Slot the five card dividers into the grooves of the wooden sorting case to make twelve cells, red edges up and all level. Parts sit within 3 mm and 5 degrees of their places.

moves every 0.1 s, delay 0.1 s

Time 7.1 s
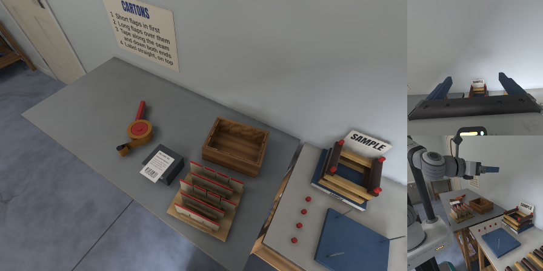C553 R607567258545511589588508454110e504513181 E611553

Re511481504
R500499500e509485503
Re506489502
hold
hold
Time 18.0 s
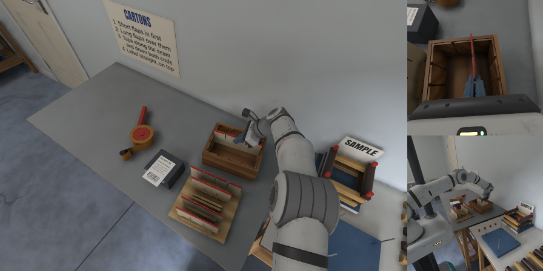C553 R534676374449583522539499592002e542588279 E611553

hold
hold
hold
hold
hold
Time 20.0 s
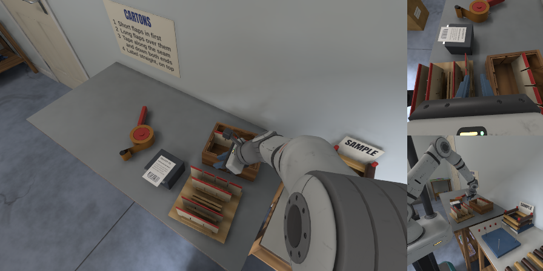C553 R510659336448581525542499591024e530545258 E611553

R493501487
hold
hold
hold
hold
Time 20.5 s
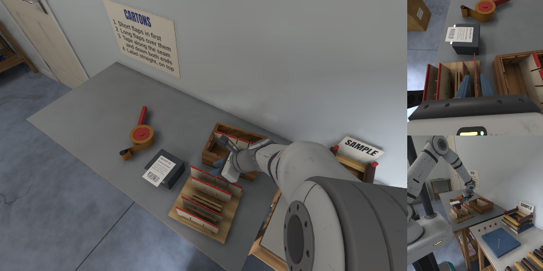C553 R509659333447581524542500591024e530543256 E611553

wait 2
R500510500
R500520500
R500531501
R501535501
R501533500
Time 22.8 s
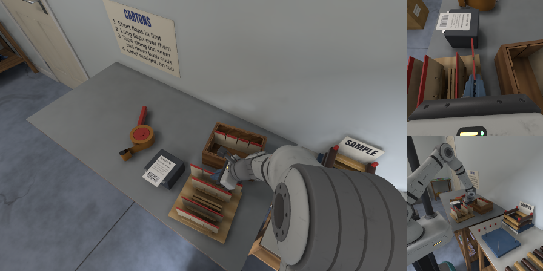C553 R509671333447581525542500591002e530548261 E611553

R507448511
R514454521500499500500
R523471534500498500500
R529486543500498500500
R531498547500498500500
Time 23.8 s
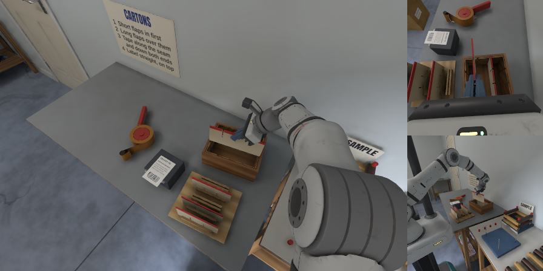C553 R528650361446581523538500592002e539560267 E611553

hold
hold
hold
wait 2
R499508500
R498517500
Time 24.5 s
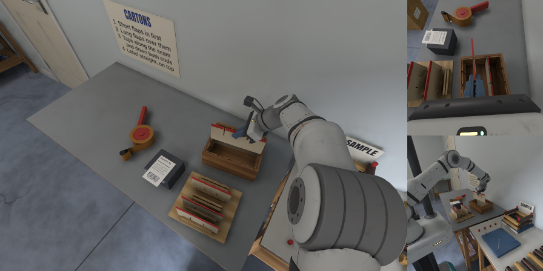C553 R529650363446581523538499592002e539562269 E611553

R499522500
R500521500
R500525500
R500530500
R500533500
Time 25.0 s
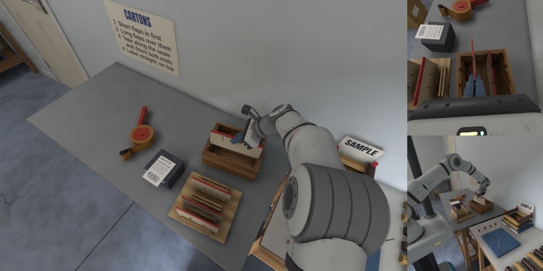C553 R528662363446581523538499592002e540568272 E611553

R500532500
R500526500
R500518500
R500508499
hold
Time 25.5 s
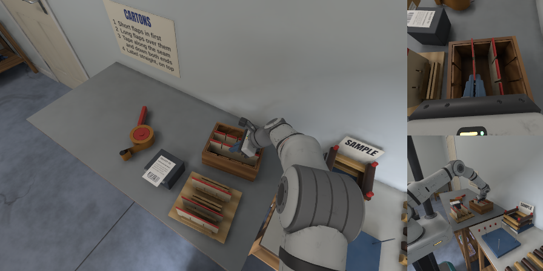C553 R528676363446581523538499592002e541575275 E611553

hold
R500501500500500500512
hold
hold
hold
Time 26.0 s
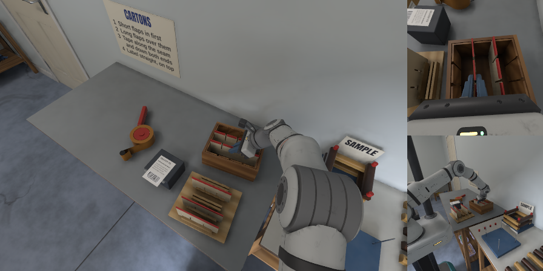C553 R528676363446581523538499592014e541575275 E611553

hold
hold
hold
hold
hold
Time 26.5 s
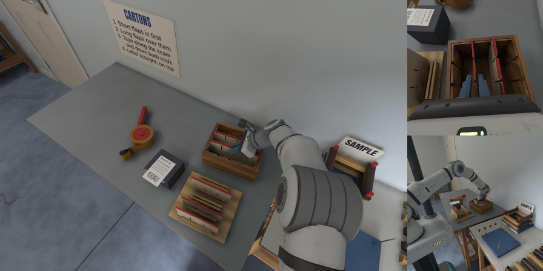C553 R528676363446581523538499592014e541575275 E611553

hold
hold
hold
R500491500500500500510
R500480499
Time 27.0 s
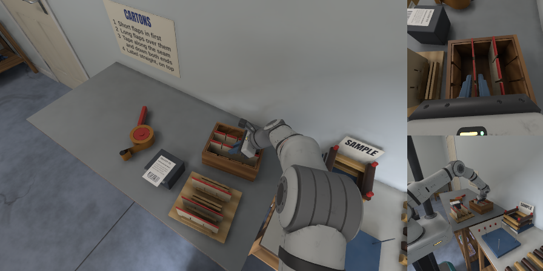C553 R528675363446581523538499592014e541574275 E611553

R499466498
R496459494
R489463483499500500500
R481475469499501500500
R476489461
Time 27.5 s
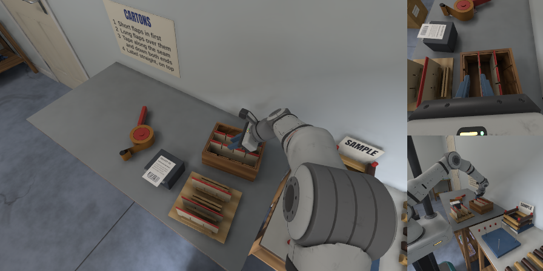C553 R524658356447581523539499592024e537559267 E611553

R475498458
R474503457499501500500
R474503457
R474503457499501500500
R476503460499501500500
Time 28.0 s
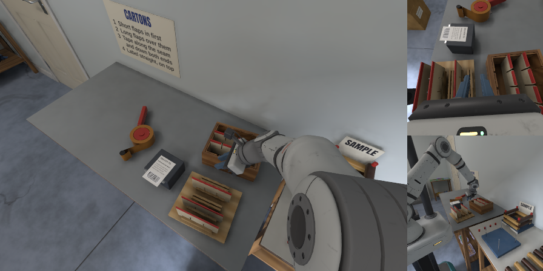C553 R512659336447582524541500591024e532546258 E611553

R481502468
R487501477
R493501488
hold
hold
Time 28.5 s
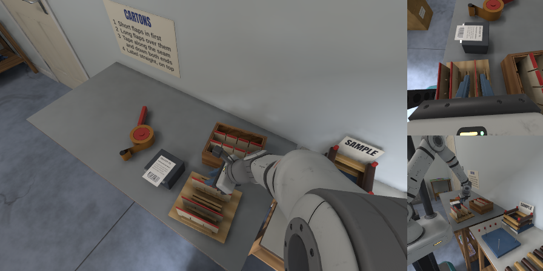C553 R504660323448582524541500591024e527539252 E611553

hold
hold
R500500500500501499500
hold
R500499500500500500500
hold
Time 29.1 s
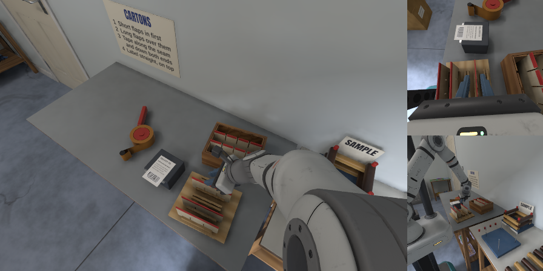C553 R504660324448582524542500591024e527539252 E611553

hold
R500510500
R500520500
R500531500
R501534500
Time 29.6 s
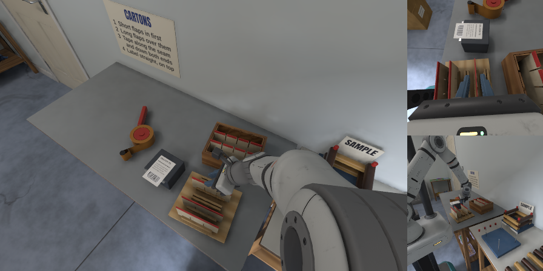C553 R504665324448582524542500591024e528543256 E611553

R500532500
R501525500
R500514500
hold
R500500500
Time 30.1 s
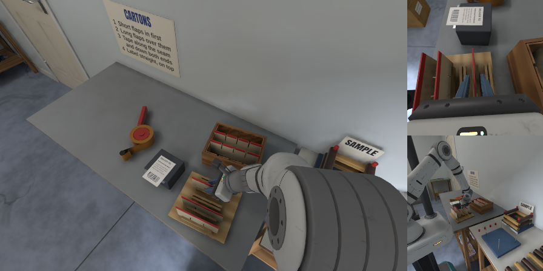C553 R504678324448582524542500591024e528550262 E611553

R500500499500500500476
hold
R500499500
hold
hold
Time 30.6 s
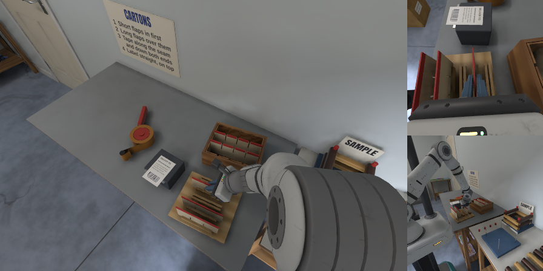C553 R504678324448582524542500591003e529550262 E611553

hold
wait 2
R500489500
R500475500
R500459500
R501450500500501499500
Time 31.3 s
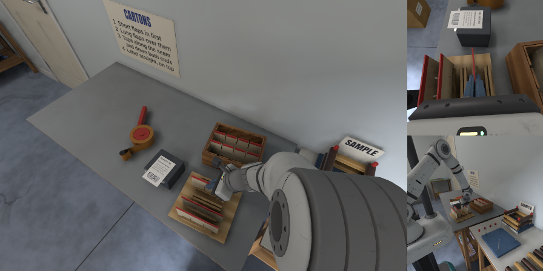C553 R504671324448582524542500591002e528544257 E611553

R505447505500505499500
R510452511500510500500
R514465516500515501500
R516479519501518502500
R516489520502519503500
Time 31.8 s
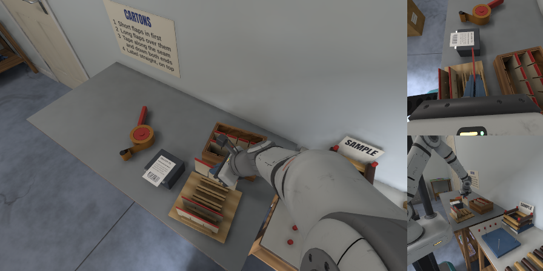C553 R508649328452582530554500584002e527534246 E611553

R517495520503519503500
R517497520503519503500
R517498519503519502500
R518498519503519502500
R518498519504519502500
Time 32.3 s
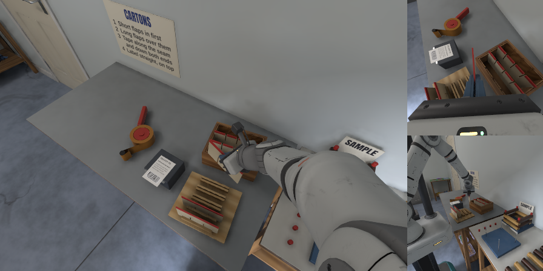C553 R517645338461578549579501561002e528533245 E611553

R518498519504519502500
R518498519503519501500
R519498519503520501500
R519498519502520500500
R519499518502519500500
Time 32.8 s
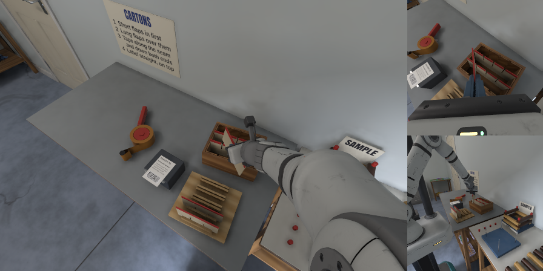C553 R528645349481573565596501527002e528535247 E611553

R519499518501519500500
R518500517500518500500
R517498516500517500500
R517500515499517500500
R518501515497518500500
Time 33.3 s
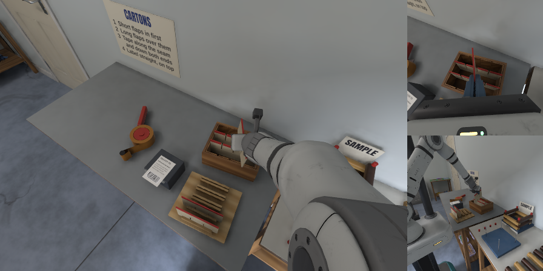C553 R536645357501573568600501498002e527537250 E611553

R518501515495517500500
R516502514493516501500
R513502511493514502500
R510502508494511502500
R507501505495508502500
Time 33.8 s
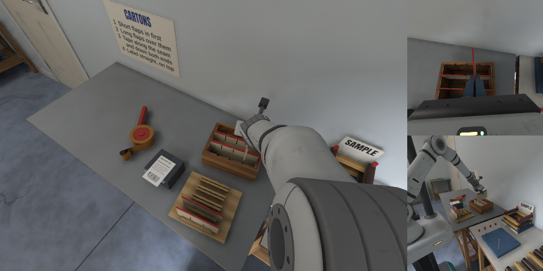C553 R545646364519580557594501467002e526544257 E611553

hold
hold
hold
hold
hold
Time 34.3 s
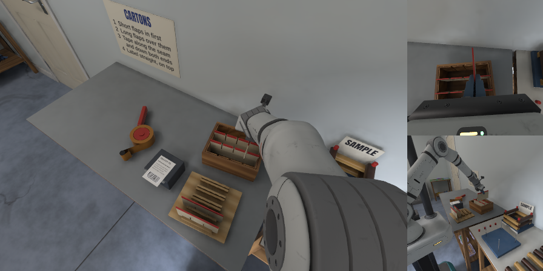C553 R546646365521582553593501462002e526545258 E611553

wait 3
R501508501
R502516501500501500500
R502521501
R501520500
R500519499
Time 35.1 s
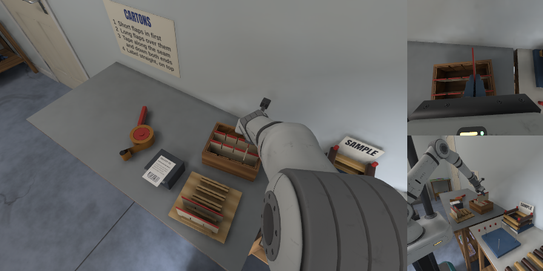C553 R547653366521582553592501461002e526548261 E611553

R500520499
R500525500
R500531500
R500533500
R500531500
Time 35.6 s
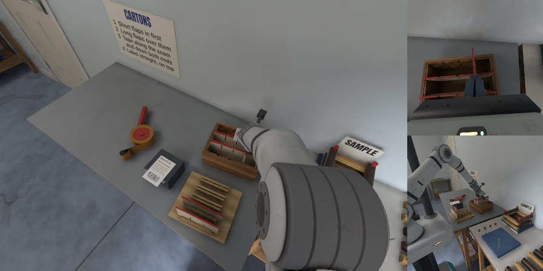C553 R547666366521582553592501461002e527556267 E611553

R500524500
R500517500
R500509499
hold
hold
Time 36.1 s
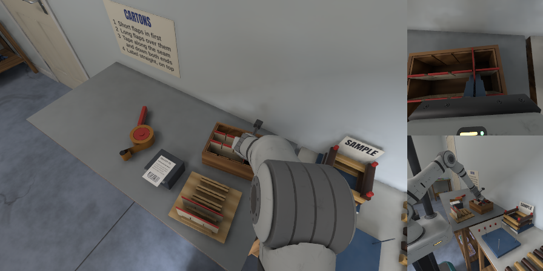C553 R547676366521582553592501461002e527560270 E611553

R500501500500500500512
hold
R500501500
hold
hold
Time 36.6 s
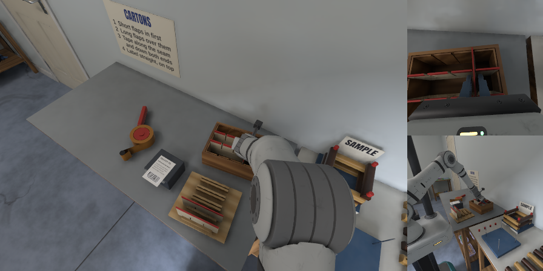C553 R547676366521582553592501461014e527561270 E611553

hold
R500488500500500500510
R500475499
R497460496501497500500
R492456491501493499500
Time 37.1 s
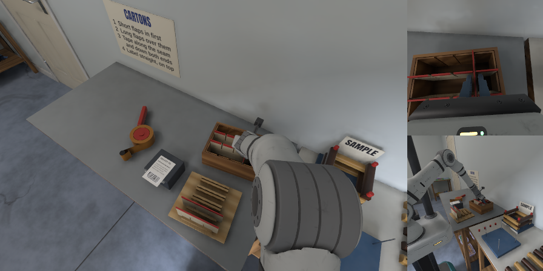C553 R547671365521582553592501461014e527558268 E611553

R487465485503488499500
R482480481504485499500
R485493484503487499500
R489498489501491500500
R492502491500494500500
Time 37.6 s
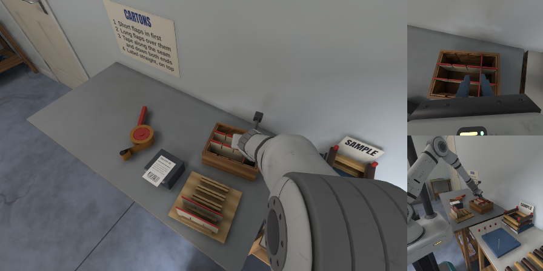C553 R540656358511579560598501482024e526544257 E611553

R493502492500494500500
R494501493500494500500
R494500493501495500500
R493500492501495500500
R488500487501491500500
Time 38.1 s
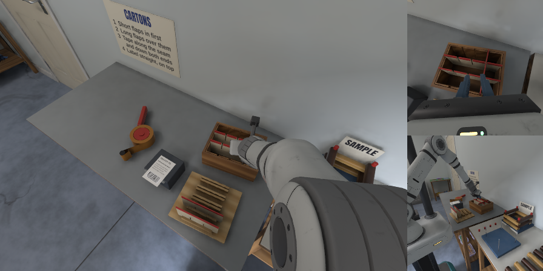C553 R536657354504579561600501492024e526542255 E611553

R484501481500486500500
R480502476499483500500
R478502474498481500500
R477503473498480500500
R477503473498480500500
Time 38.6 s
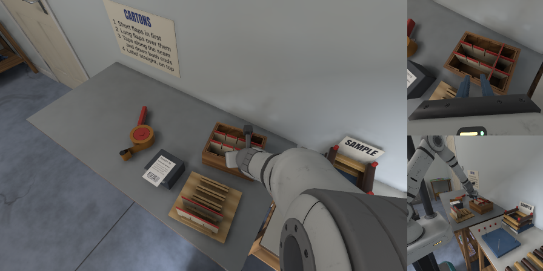C553 R527657344488579559598500520024e527538250 E611553

R478502473498481500500
R478502473498481499500
R478501473498481499500
R478501473498480499500
R478502472498480499500
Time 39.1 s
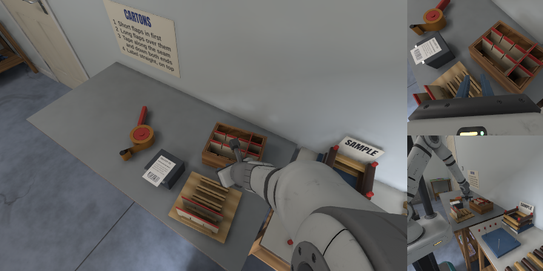C553 R515658330470582549585500552024e526534247 E611553

R478502472498481499500
R478501472498481499500
R479501473498480499500
R480502473499480499500
R480502473500481500500
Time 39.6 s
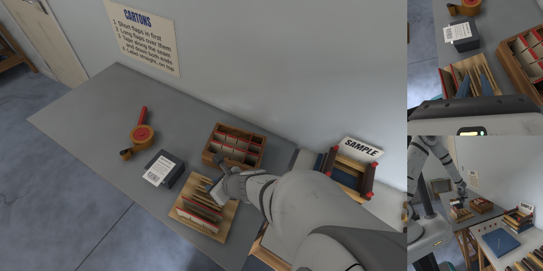C553 R504659315457584534562500579024e524532244 E611553

R482501476500484500500
R486500481500487501500
R491500489500492501500
hold
hold
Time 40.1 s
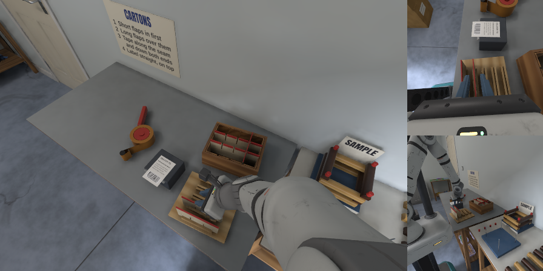C553 R496660306450583524542500591024e522531243 E611553

R501500500500500500500
hold
hold
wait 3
R499509500
R499520500
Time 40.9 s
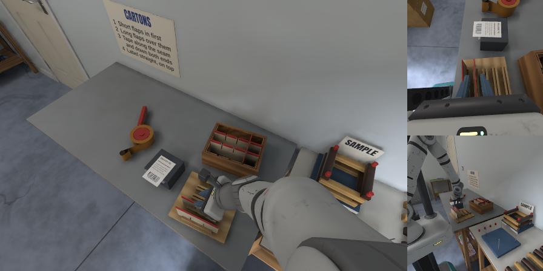C553 R496660306450583524542500591024e522532244 E611553

R499531500
R500535499
R500532499
R500525500
R500514500
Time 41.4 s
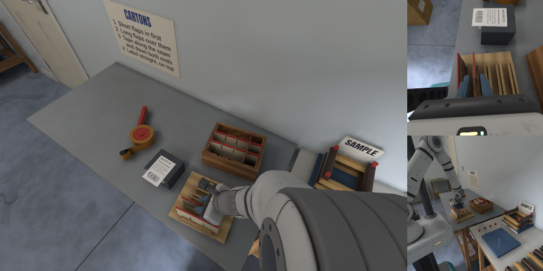C553 R496676306450583523542500591024e523542255 E611553

hold
hold
R500500500500500500476
R500500500
hold
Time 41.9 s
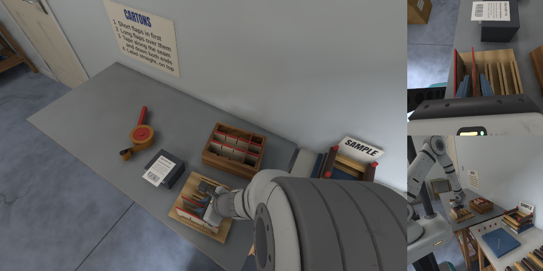C553 R496678306450584523542500591017e523543256 E611553

hold
hold
hold
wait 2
R500488500
R500475500
